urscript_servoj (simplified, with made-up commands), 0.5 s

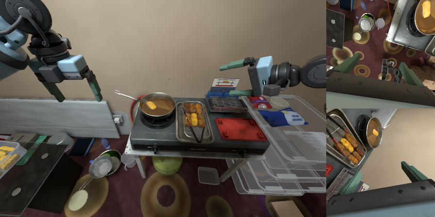R joints 102 62 -51 106 91 -49 63, 631 -249 926, 62 62 -49, 9 56 83, 110. L joints 127 44 -65 96 -86 115 -127, 539 258 926, 0 0 -100, 0 -100 0, 110. Torso joints 248. Base. Head 0 43. Camera 244 -1 1152, 73 -1 -68, -1 -100 0
right: servoj([1.7792, 1.0888, -0.8839, 1.8529, 1.5859, -0.8544, 1.0988])
right: rq_move(0)
left: servoj([2.2243, 0.7640, -1.1355, 1.6772, -1.5057, 2.0114, -2.2096])
left: rq_move(0)
set_torso([0.248])
set_base([0.000, 0.000, 0.0000])
set_head([-0.0085, 0.7540])

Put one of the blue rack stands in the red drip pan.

right: servoj([1.7787, 1.0900, -0.8833, 1.8546, 1.5863, -0.8534, 1.0990])
left: servoj([2.2247, 0.7644, -1.1354, 1.6783, -1.5050, 2.0122, -2.2086])
set_base([0.059, -0.080, 0.0989])
